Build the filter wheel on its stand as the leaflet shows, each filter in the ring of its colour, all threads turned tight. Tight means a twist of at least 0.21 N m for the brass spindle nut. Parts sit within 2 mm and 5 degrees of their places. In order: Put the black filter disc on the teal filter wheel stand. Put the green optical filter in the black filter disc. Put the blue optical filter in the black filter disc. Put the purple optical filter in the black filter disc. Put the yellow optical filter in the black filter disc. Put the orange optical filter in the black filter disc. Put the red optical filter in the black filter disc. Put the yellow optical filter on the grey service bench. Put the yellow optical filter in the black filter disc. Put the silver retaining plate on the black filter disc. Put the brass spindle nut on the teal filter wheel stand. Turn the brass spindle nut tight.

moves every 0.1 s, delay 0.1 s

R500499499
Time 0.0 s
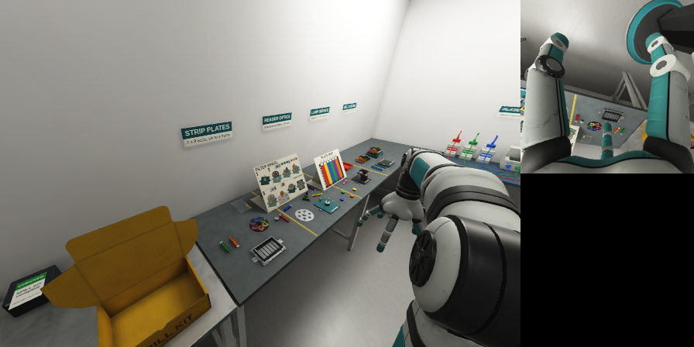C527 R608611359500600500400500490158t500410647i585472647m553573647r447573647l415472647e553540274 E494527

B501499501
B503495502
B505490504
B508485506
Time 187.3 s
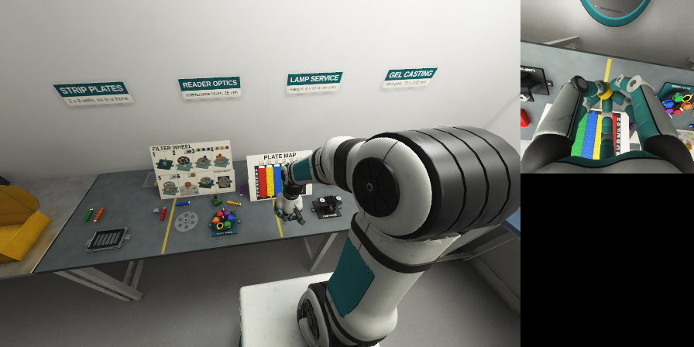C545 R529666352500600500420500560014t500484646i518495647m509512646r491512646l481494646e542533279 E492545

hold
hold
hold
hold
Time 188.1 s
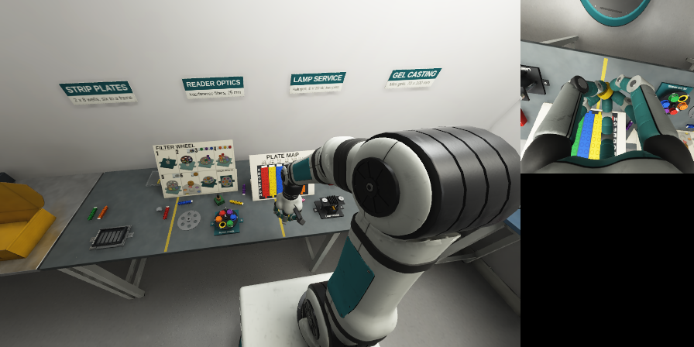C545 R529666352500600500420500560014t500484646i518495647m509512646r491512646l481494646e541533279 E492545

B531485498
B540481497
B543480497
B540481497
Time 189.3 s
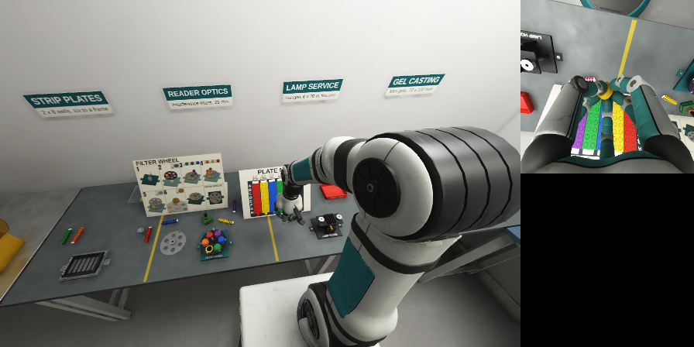C545 R529666352500600500420500560014t500484646i518495647m509512646r491512646l481494646e541533279 E492545

hold
hold
R493504498499505500500
R485510498497510499500
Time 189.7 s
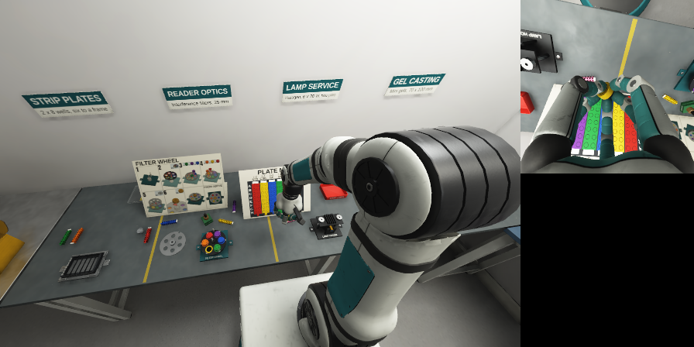C545 R529666352500600500420500560014t500484646i518495647m509512646r491512646l481494646e541533279 E492545

R477516498495514499500
R472519497494516499500
R469520497493518498500
R469521496493519498500
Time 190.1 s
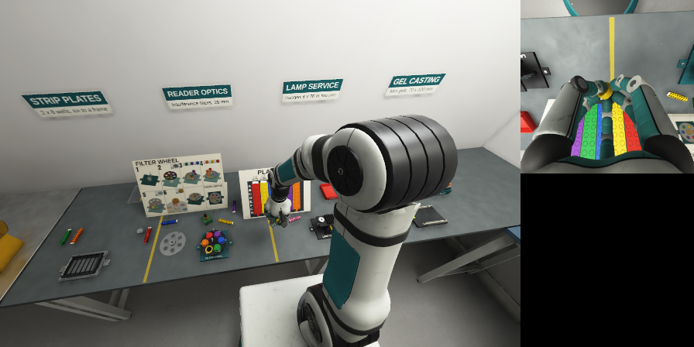C545 R518674350502600492435507576014t500484646i518495647m509512646r491512646l481494646e537535288 E492545

R469522496494520497500
R469523497494520497500
R470524497494520496500
R473525497494519496500
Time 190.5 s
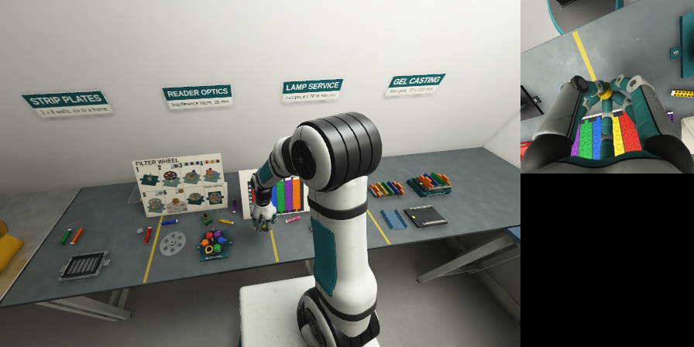C545 R504684349503598481461518590014t500484646i518495647m509512646r491512646l481494646e528541301 E492545

R479527497494518496500
R487528498495516496500
R495525499496513496500
R500520500497510497500
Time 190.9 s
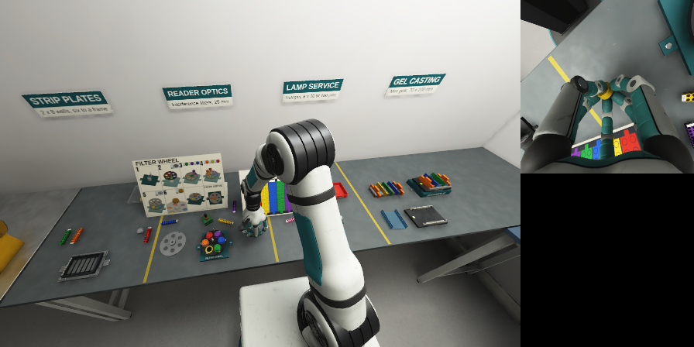C545 R496697348505596471489529595014t500484646i518495647m509512646r491512646l481494646e518552315 E492545

R501511499498506499500
hold
hold
hold
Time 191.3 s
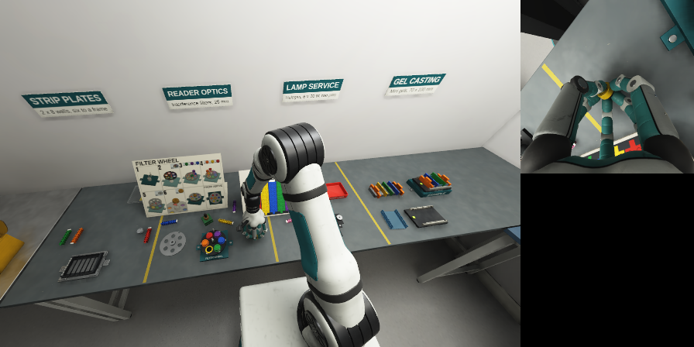C545 R496700348504595469495531595014t500484646i518495647m509512646r491512646l481494646e517555318 E492545

hold
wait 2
R502499500
hold
hold
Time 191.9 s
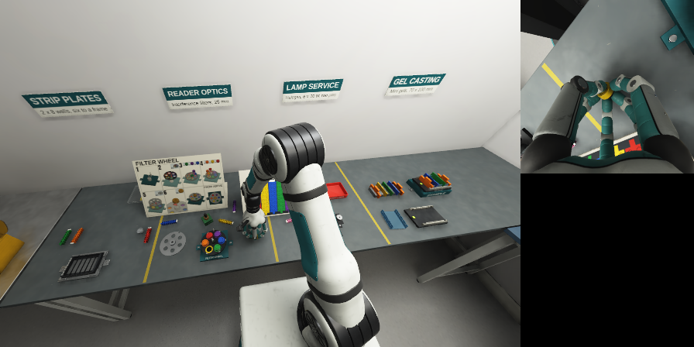C545 R496700348504595469495531595014t500484646i518495647m509512646r491512646l481494646e518555318 E492545

hold
R501502499
R501505499
R501506499
R500505499
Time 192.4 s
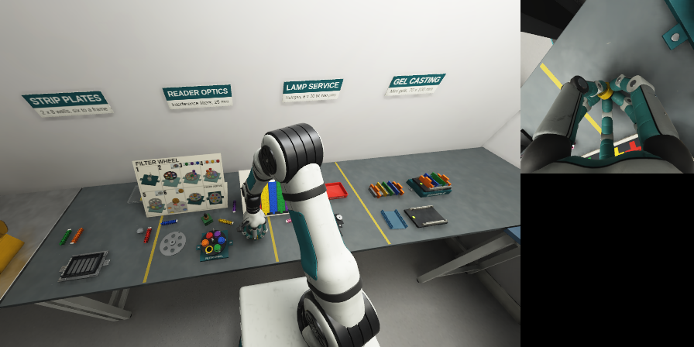C545 R496702348504595469494531595014t500484646i518495647m509512646r491512646l481494646e517555319 E492545

R500504499
R501502499
R501501499
hold
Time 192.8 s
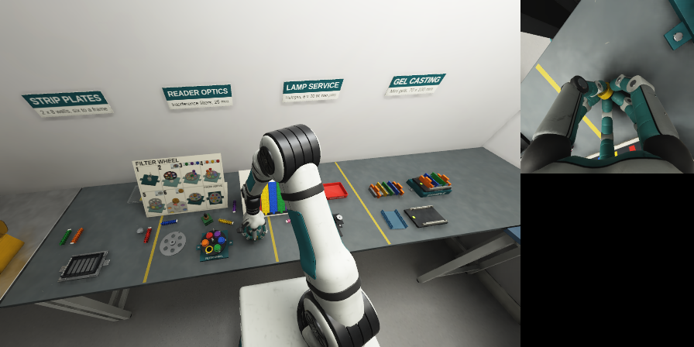C545 R496704348504595469494531595014t500484646i518495647m509512646r491512646l481494646e516557320 E492545

R501500500
hold
Ri481499491m499495498r501493497l520502489
hold
Rt500509494i486501493m499496498r501495497l515501492
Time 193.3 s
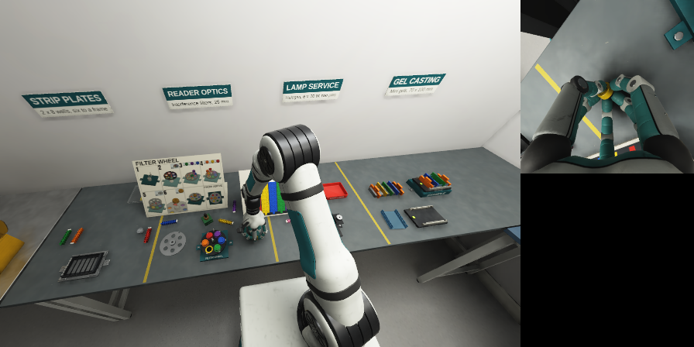C545 R496704348504595469494531595014t500484646i518495647m509512646r491512646l481495646e516557320 E492545

Rt500503498i495500497m500499499r501498499l505500497
Rt500499500i500500499m500500499r500501500l499500500
Rm500501500
Ri500499500m501501500r499501500
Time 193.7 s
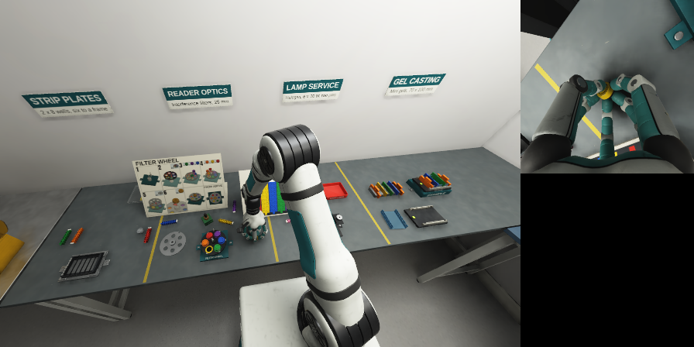C545 R496704348504595469494531595017t500483646i520495647m509512645r491513646l480494646e516557320 E492545

Rt500499500i501499500r499501500l500499500
Rt500497500i503499500m502502500r498503500l498499500
Rt500492500i506497500m505507501r496506501l493497500
Rt500491500i507497500m506508501r495507501l491496500
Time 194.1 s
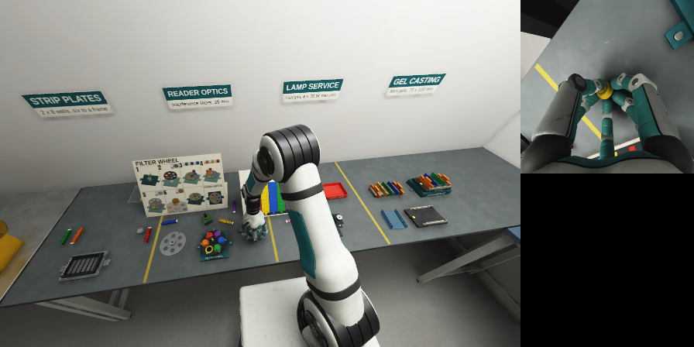C545 R496704348504595469494531595021t500480646i522494647m510514645r489515646l478494647e516557320 E492545

Ri504498500m505507501l495498500
Rm504505501r496505501l499499500
Rm503505501
Rm503505501r497504501
hold
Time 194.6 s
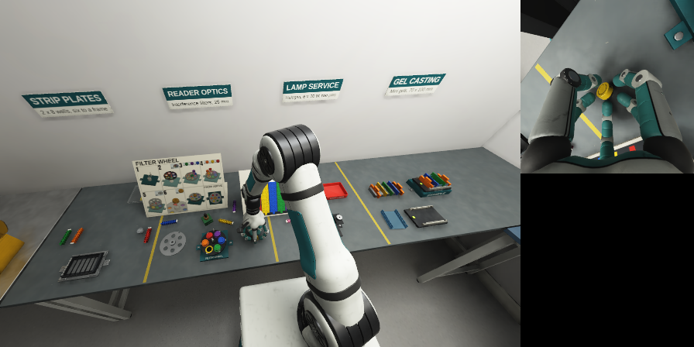C545 R496704348504595469494531595037t500472646i527492647m515521646r485521646l473491646e516557320 E492545

Rm503504502r497504501
Rm503504502l501500500
R501499499
Rm503504502
hold
Rr499502501
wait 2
R501498499504500501500m502504502r500501501
R501496499509500501500
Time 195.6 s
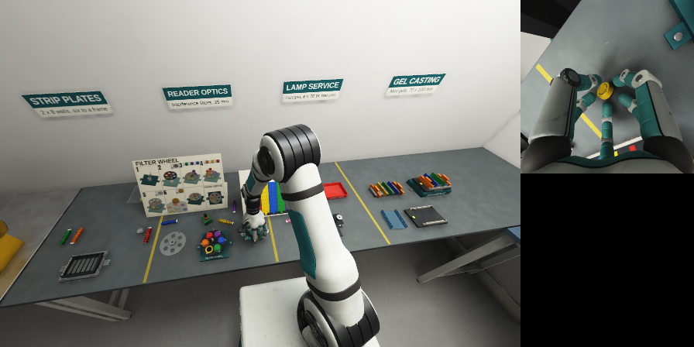C545 R496704348504595470495530595040t500472646i527492647m516522646r483523646l474491646e517556319 E492545

R502494499513499502500m501502501r501500500
R502494499516499502500m499498499r501498500
R502495499516499502500
R501497499514499502500m498497499
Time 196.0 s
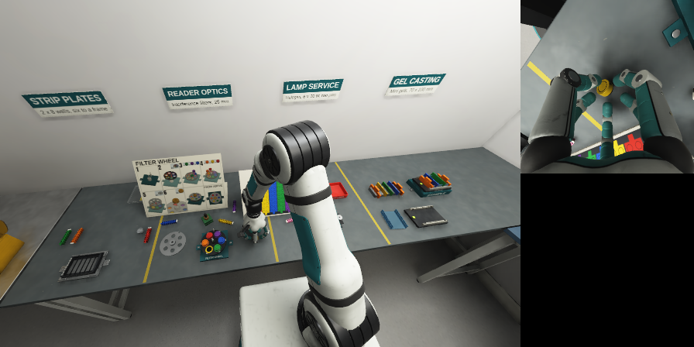C545 R496702348502599487493513599043t500472646i527492647m518525648r483524647l474491646e518551313 E492545

R501498501508500502500r500499499
R500499504503500501500
R500499506
R500499506
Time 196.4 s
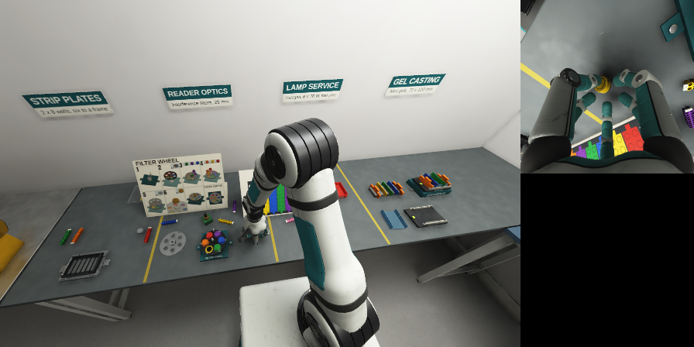C545 R496701350500600500492500600039t500472646i527492647m516522647r484522646l474491646e519548309 E492545

R501499506
R501499506
R501500505
R501500505
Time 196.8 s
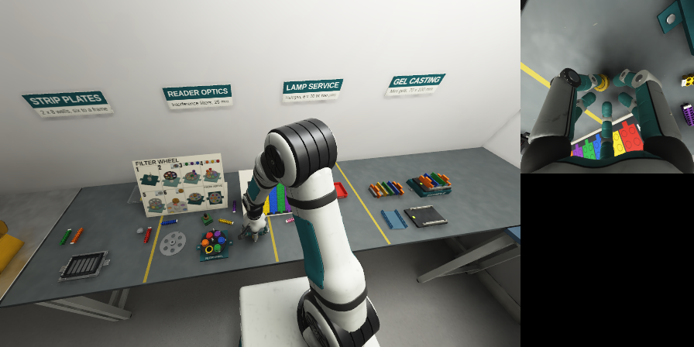C545 R495701353500600500492500600039t500472646i527492647m516522647r484522646l474491646e519549310 E492545

R501499503
R501497501
R501492498
R501486496
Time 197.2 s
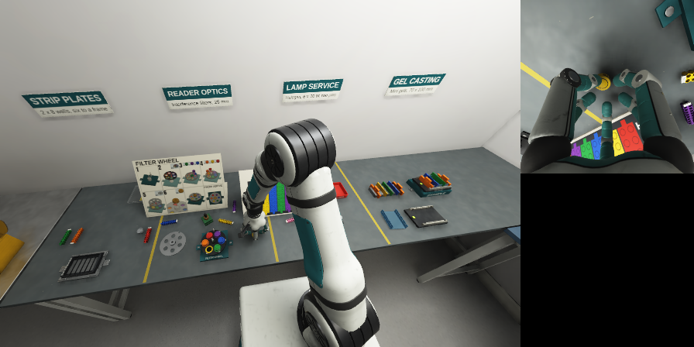C545 R495701354500600500492500600039t500472646i527492647m516522647r484522646l474491646e519549311 E492545

R501483490
R502482487
R502489490
R501496496
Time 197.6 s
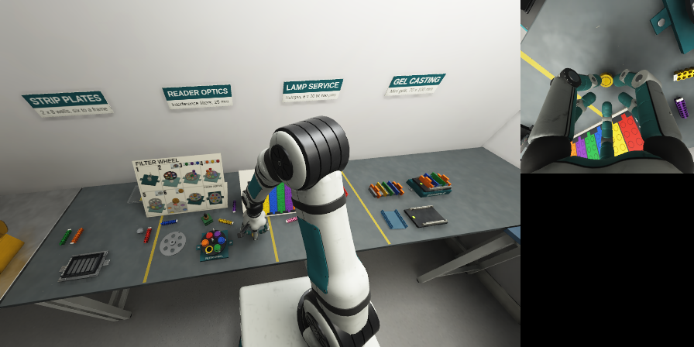C545 R496695351500600500492500600039t500472646i527492647m516522647r483522646l474491646e521545305 E492545

hold
hold
Rt500497501i504498502m502503501r498503501l495499502
Rt500482505i523492506m511515505r490515505l481494505
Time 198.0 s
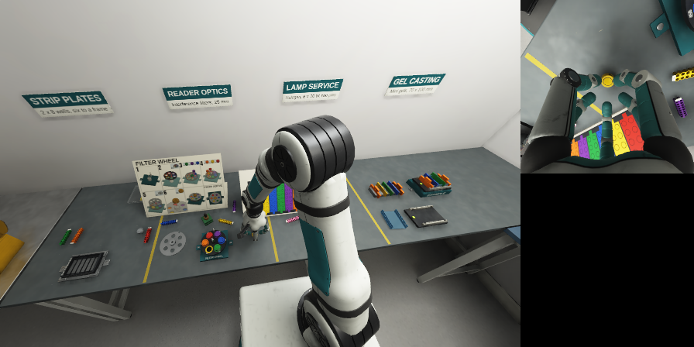C545 R496694350500600500492500600039t500472646i527492647m516522647r483522646l474491646e522544304 E492545

Rt500461506i548484503m524533505r477532506l442482500
Rt500450501i567478490m529540501r472540501l425476485
Rt500456495i557482483m527536495r473537495l437480479
Ri535489483
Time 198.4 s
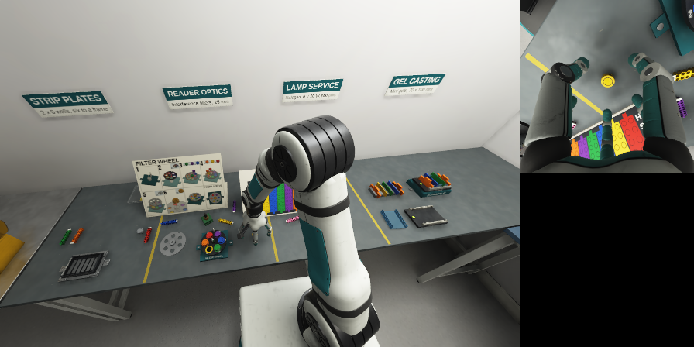C545 R496694350500600500492500600110t500435653i571477652m537551653r464550653l424476650e522544304 E492545

Ri516495489r492511496l486495490
Ri512496490l494498495
Ri508497494
R501497500500494500500t500509500i506498495m498498500r502498500
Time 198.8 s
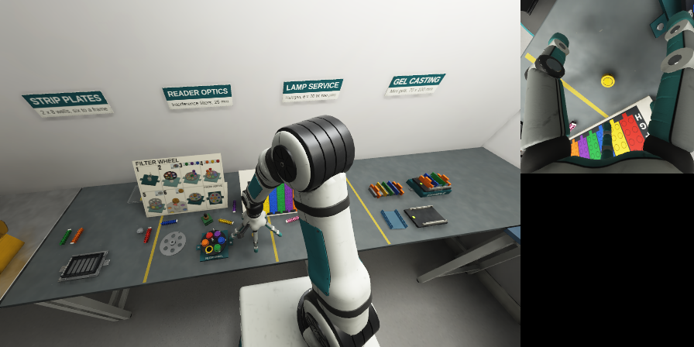C545 R496694350500600500492500600158t500410647i607465634m553572647r448572647l389464631e522544304 E492545

R501494500500483500500t500512500m496495500r504495500
R500493500500475500500t500511500m494493500r505493500
R500495499500472500500t500508499m494492499r506492499
R500499500500472500500t500506499m494492499r506491499
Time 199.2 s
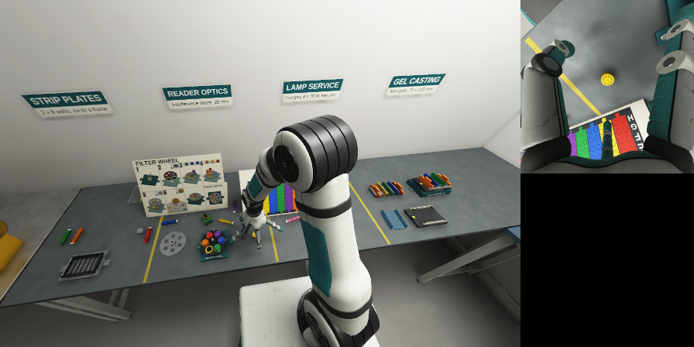C545 R495692350500600500466500594144t500422647i610464632m548566647r452566647l387464629e522543303 E492545

R501503500500472500500t500505500m494492500r506491500
R501504499500479500500t500505500m494492500r506492500
R501502499500490500500t500505500m493491500r506491500
Rt500506500m493490500r507491500
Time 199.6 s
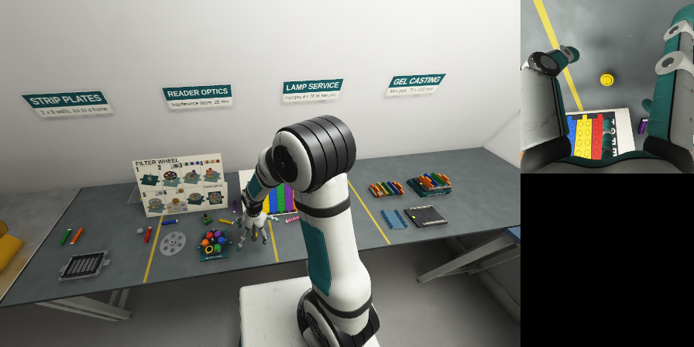C545 R495693350500600500437500577125t500428647i609464632m541557647r459557647l387464629e522544304 E492545

Rt500507500m493490500r507491500
Rt500508500m493491500r507491500
Rt500508500m493491500r507491500
R501500499t500508500m493491500r507490500
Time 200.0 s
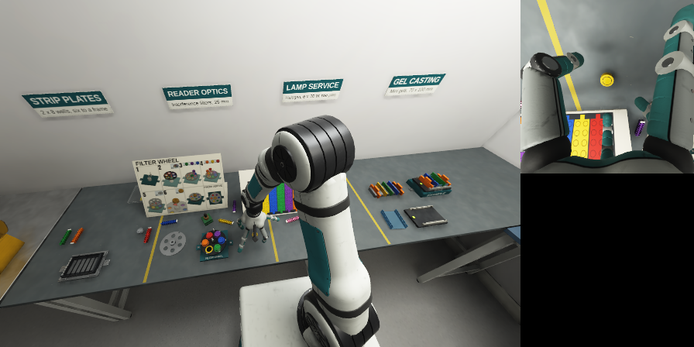C545 R495693350500600500435500576101t500437647i609464632m533545647r467546647l387464629e522544304 E492545

R501502499t500508500m493490500r507490500
R501503499t500509500m493490500r507490500
R501502500t500510500m493490500r507490500
R501502500t500510500m493490500r507490500
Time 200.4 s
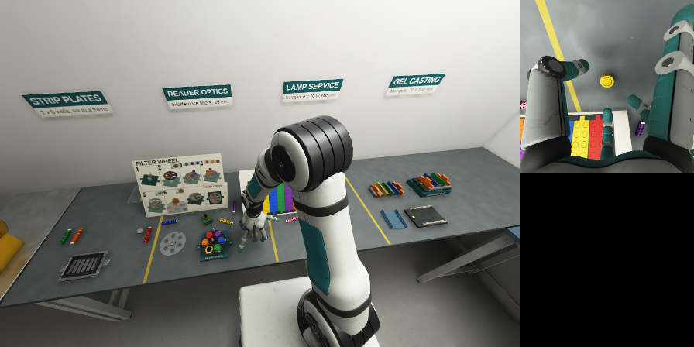C545 R495695350500600500435500576072t500449647i609464632m524533647r476533647l387464629e521545305 E492545

R501503499t500511500m493490500r507490500
R501503499t500511500m497495500r503495500
R501503499t500511500m497496500r503496500
R501503499t500511500
